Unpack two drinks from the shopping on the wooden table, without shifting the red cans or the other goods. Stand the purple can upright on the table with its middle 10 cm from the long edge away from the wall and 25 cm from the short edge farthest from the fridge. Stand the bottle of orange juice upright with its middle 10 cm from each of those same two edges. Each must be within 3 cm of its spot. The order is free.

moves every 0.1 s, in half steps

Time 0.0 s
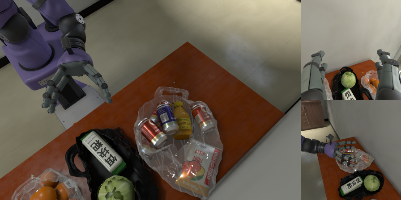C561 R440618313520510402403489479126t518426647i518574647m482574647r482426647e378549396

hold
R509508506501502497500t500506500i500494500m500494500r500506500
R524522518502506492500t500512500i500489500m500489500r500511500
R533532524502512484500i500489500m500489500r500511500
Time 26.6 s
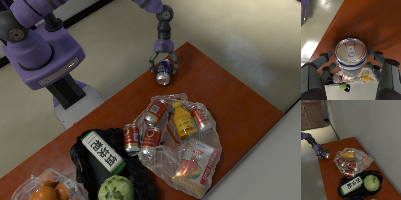C561 R493716406494583444599500489085t519448647i518550647m482550647r482450647e430617455

Rt500499500i500499500m500499500r500501500
Rt500503500i500499500m500499500r500501500
Rt500512500i500488499m500487499r500513499
Rt500505500i500493500m500493500r500507500
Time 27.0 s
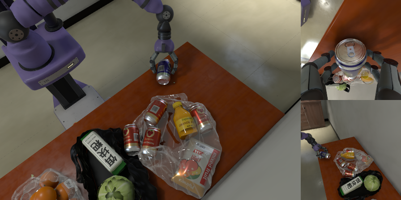C561 R493716406494583444599500489069t519455647i518540647m482540647r482460647e430617455

Rt500508500i500489500m500489500r500511500
Rt500508500i500499500m500501500r500499500
Rt500511500i500500499
Ri500498499m500498499r500502499
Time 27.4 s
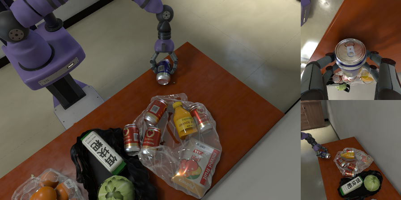C561 R493716406494583444599500489059t519464647i518538647m482540647r482461647e430617455

Rt500510498i500478496m500478496r500521496
Rt500521494i500460488m500460488r500537489
Rt500529489i500451479m500451480r500546481
Rt500530489i500454480m500453481
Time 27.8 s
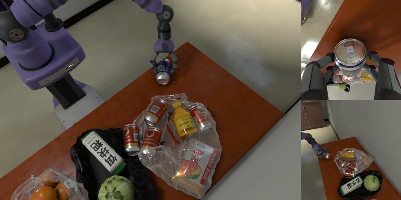C561 R493716406494583444599500489054t519465647i518535646m482536646r482463646e430617455

R499492498i500455481m500454482r500547482
R499478498t499529491r500546482
R500458500
R501442502
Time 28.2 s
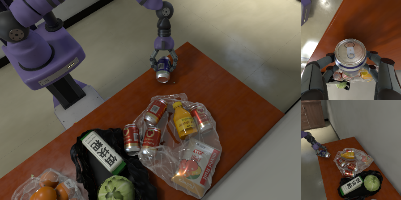C561 R493710406494583445599500489053t519465646i518535646m482536646r482464646e429613455

R498440501
R498448501
R501466502
R500484500
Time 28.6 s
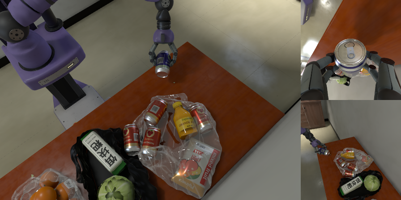C561 R493701406494583445599500489053t518465646i518535646m482536646r482464646e427606454

hold
hold
hold
R501496497504506495500e497498502
R500492493508512487500
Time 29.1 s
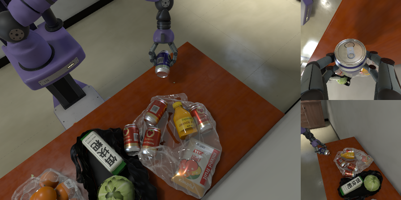C561 R493701406494584446599499488053t518465646i518535646m482536646r482464646e426606454

R498492494511514481500
R498494494514518478500
R499496496517520475500
R499498496517520475500
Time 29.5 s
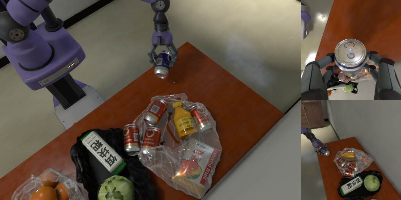C561 R494700405502589455595485474053t518465646i518535646m482536646r482464646e424599452

R496498498517520475500
R498498497518522473500
R497498495518520473500
R497498495516520473500
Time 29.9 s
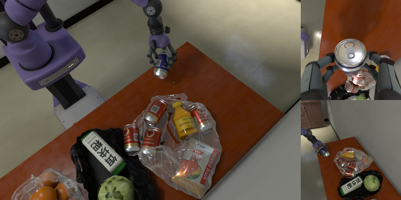C561 R493700404515593467585471456053t518465646i518535646m482536646r482464646e422591448

R498500497516520473500
R498500497518520473500
R498498494518520473500
R497498495518520473500
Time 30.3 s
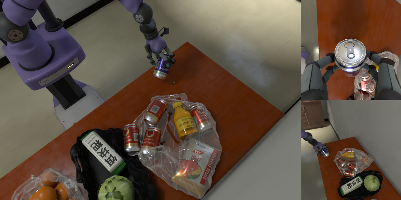C561 R494701403530592476570462439053t518465646i518535646m482536646r482464646e421584442

R497500495518518473500
R497500492518518473500
R496500493518518473500
R497500495518518473500
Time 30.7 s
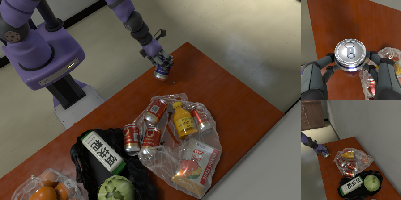C561 R494701402543588482554459426053t518465646i518535646m482536646r482464646e421577424

R497500492518518473500
R499498491520518472500
R498498494521516474500
R498500494524516475500
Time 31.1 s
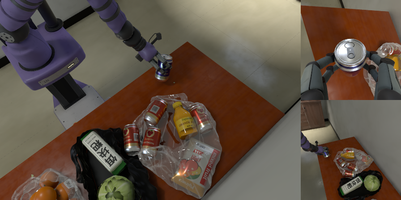C561 R493702401560579488532463413053t518465646i518535646m482536646r482464646e422576401

R500500493524516475500
R499500491525514476500
R497500492529514478500
R497500492531514482500
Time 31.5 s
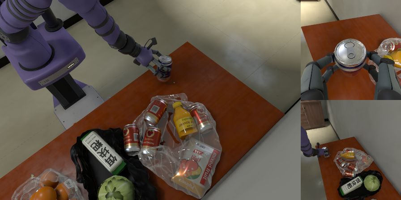C561 R494702399573569495515477404053t518465646i518535646m482536646r482464646e423582383

R498500494531514485500
R498500497527514487500
R498506497521512488500
R497514499513508491500
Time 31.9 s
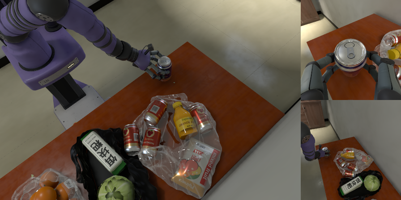C561 R494702398579561500503496400053t518465646i518535646m482536646r482464646e422589370

R498520501507504496500
R498522501
R500518500
R498516501500500500500
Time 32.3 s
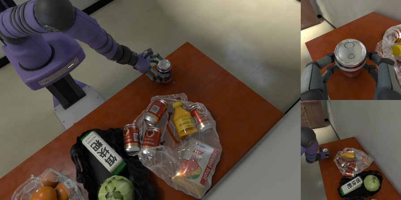C561 R494707398580559500501499400053t518465646i518535646m482536646r482464646e425594368

R498508501
hold
hold
R500500500t500515497i500475494m500475494r500525494
R500498500t500499500i500499500m500499500r500501500
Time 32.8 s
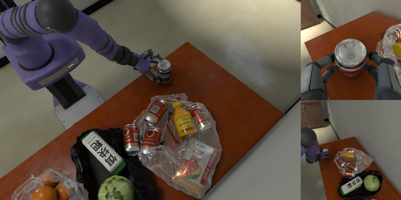C561 R494708398581559500501499400054t518465646i518535646m482537646r482463646e425595367

R500496500i500501500m500501500r500499500
R498494501t500499500i500501500m500501500r500499500
R496490501t500499500i500501500m500501500r500499500
R490484499t500498500i500502500m500502500r500498500
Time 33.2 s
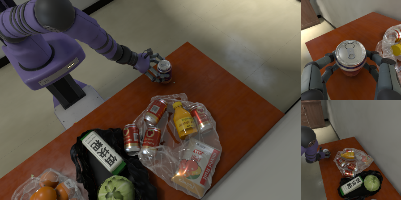C561 R493706398580559500501499400060t519462646i518538647m482539646r482461646e425594368

R480474499t500491500i500509500m500508500r500491500
R470464498t500485500i500516499m500513500r500487500
R458444494497496502500t500485500i500516499
R452430486491490504500t500493500i500508500
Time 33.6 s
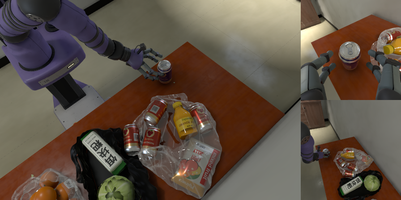C561 R486696397580560501503497400090t519447646i518553646m482550647r482450646e418585368

R465436466483482504500t500499500i500501500
R486450442477478506500
R505468425473476506500
R518480418473476506500
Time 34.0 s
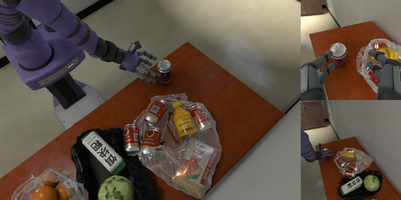C561 R483687386578563503518482403089t519447646i518552646m482552646r482448646e405572367

R526490420473476506500
R530494422471476507500
R527498429471478510500
R526498435472478512500
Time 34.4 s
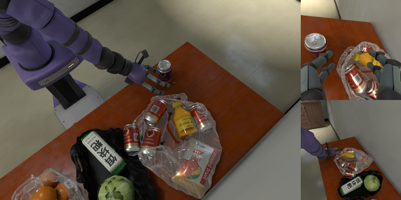C561 R490686367572569502539462416089t519448646i518552646m482552646r482448646e401571364

R525498443473478513500
R522498450473480513500
R520496458474480515500
R516496463474480515500
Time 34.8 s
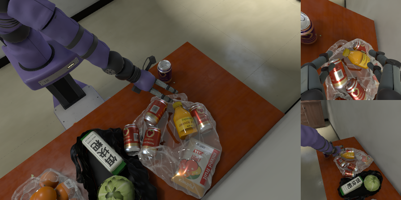C561 R494685356564577498556451433089t519448646i518552646m482552646r482448646e402572363

R514498464475478517500
R514498471476478518500
R513498472476480518500
R513496477476480518500
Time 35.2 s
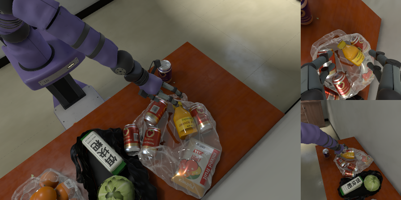C561 R497686350555583494571449450089t519448646i518552646m482552646r482448646e404574363

R513496477476478518500
R512498478478478517500
R509498482479478519500e512514497
R509496482477478520500e516514499
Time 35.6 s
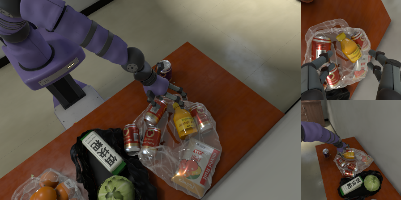C561 R499685345543589487586455475089t519448646i518552646m482552646r482448646e407577363

R509498482477478520500e519514504
R511500483479478519500e521516506
R511500483478476517500e522516507
R509502482477476520500e523518509
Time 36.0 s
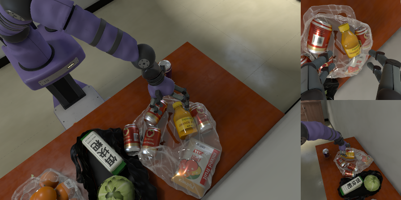C561 R501685341534592479593464496089t519448646i518552646m482552646r482448646e412580364

R511504483477478520500e525520509
R511508483479478519500
R511516481481478518500
R513526479481480515500
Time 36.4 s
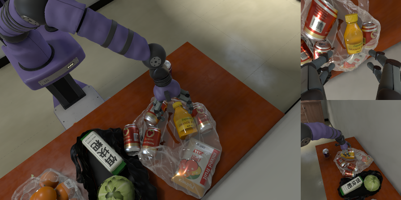C561 R503688336524592468596481519089t519448646i518552646m482552646r482448646e417585365

R514536486485484510500
R511538491492492506500
R507524496497496502500
R502508499
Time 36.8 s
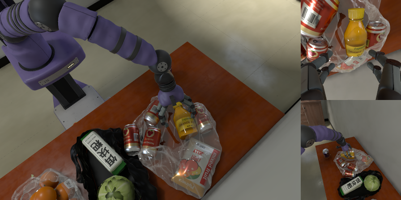C561 R506694334523591465596486526089t519448646i518552646m482552646r482448646e422592366

hold
hold
R504518502497500507500
R508536504497500514500
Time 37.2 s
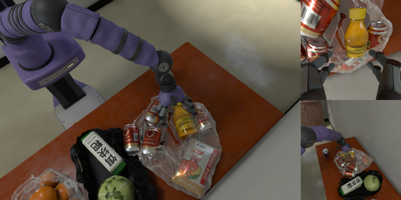C561 R505696334521591464596488526089t519448646i518552646m482552646r482448646e424593367

R508540504498500511500
R501530502497500507500
R490516499
R484508498
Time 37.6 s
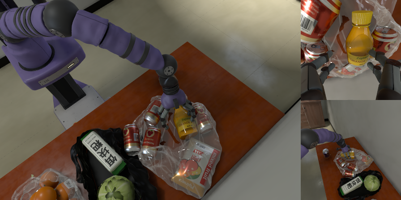C561 R505703334515591462596495527089t519448646i518553646m482552646r482448646e428599368

R479498494
R477496494
R478496493
R477496494i500497501r500500501
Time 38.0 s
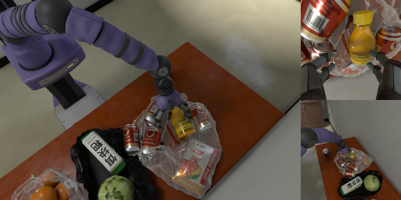C561 R501702333516591462596494527092t519448646i518555646m482552646r482448646e425596367

R477498494i500496501
R479498494i500494501
R485498496i500493501
R492498498i500493501
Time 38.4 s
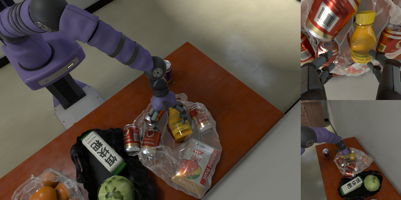C561 R497701332516591463596494527089t519448646i518553646m482552646r482448647e423592366

R504494502i500495501
R513494506
R519498507i500501500
R519500507i500503499
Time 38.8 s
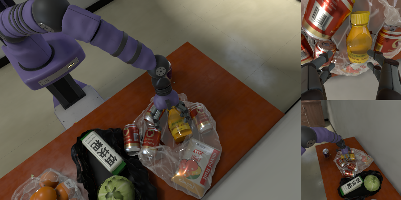C561 R500701333515591462596495526085t519447646i518549647m482552646r482448647e424593367

R512500504
hold
Ri500501500
hold
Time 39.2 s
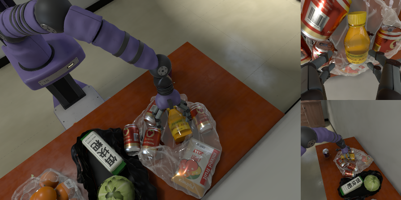C561 R501701333515591462596495527088t519448646i518552646m482552646r482448647e425595367

R501500502
R504508509500500493500
R505518518500498486500
R505524526498494479500
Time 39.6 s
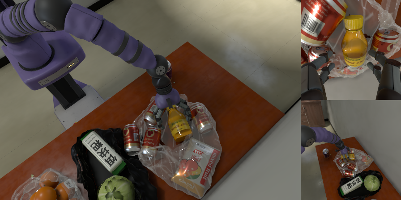C561 R502704336522590462595488528088t519448646i518552647m482552646r482448647e425594369

R507526524499494477500
R507526514499494481500e511500524
R508526502501496487500e512510514
R507526493e513518506
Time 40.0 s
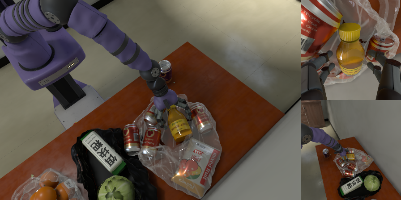C561 R504710338535586464592476531088t519448646i518552647m482552646r482448647e427593374

R509522492e512522499
R508520490e508522494
R508516490e507518493
R504510495e503510493
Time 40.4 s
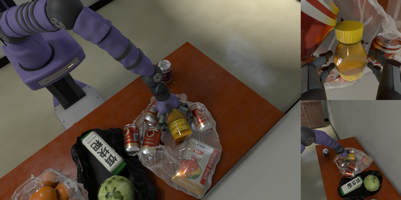C561 R506714336535586464592476531088t519448646i518552647m482552646r482448647e429598373

Re502504499
hold
hold
hold
hold
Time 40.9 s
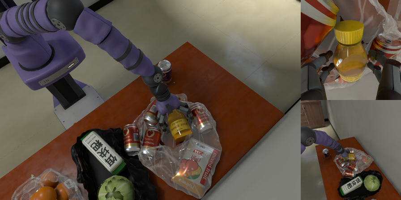C561 R506714336535586464592476531088t519448646i518552647m482552646r482448647e430598373

hold
hold
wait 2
Rt500502500i500499500m500499500
Rt500507500i500493500m500493500r500506499
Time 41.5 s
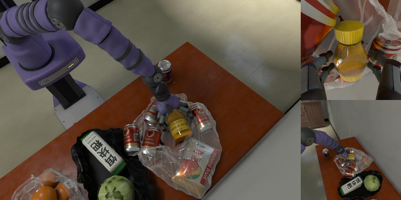C561 R506714336535586464592476531088t519448646i518552647m482552646r482448647e430598373

Rt500512500i500488500m500488500r500511500
Rt500511500i500488500m500488500r500511500
Ri500488500m500488500r500512500
Rt500503500i500489499m500488499r500512499
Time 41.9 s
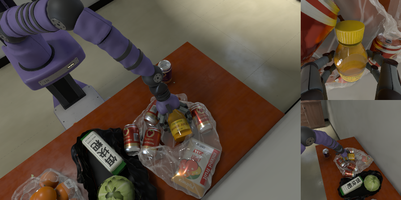C561 R506714336535586464592476531070t519456647i518543647m482543647r482456647e430598373

Rt500516498i500471494m500470494r500530494
Rt500529494i500455486m500455486r500546486
Rt500530493i500456485m500455485r500548484
R500490500i500457486r500546485
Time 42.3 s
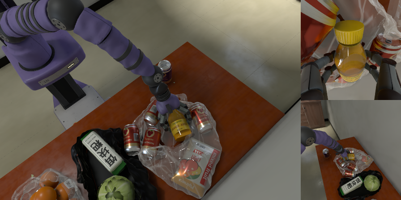C561 R506714336535586464592476531063t519460646i518538646m482539646r482459646e430598373

R501476502t500527494
R502456511499500498500m500458486
R500438522t500526495i500460487r500544486
R499430532
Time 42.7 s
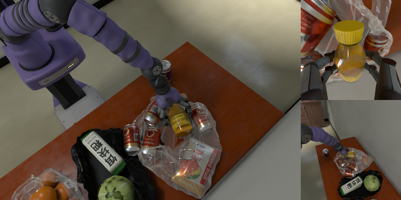C561 R506704339535586463592476531062t519460646i518538646m482539646r482459646e427593374

R498430533t500525495m500460487r500543487
R498438530
R499448520
R499466510i500461488
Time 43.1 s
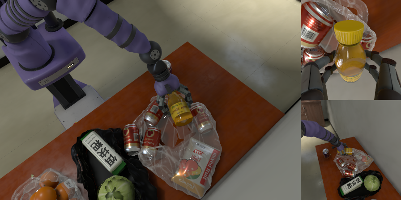C561 R506692345535586463592476531062t519460646i518538646m482539646r482459646e422584377

R499484503
hold
R500496500
hold
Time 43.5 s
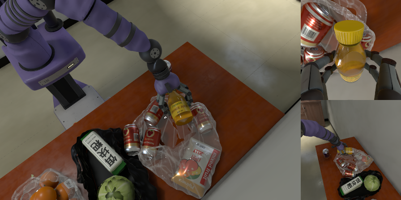C561 R506691345535586463592476531062t519460646i518538646m482539646r482459646e421583376

R502482506502502499500
R503460515504506495500
R507454524511510488500
R511466531518514483500
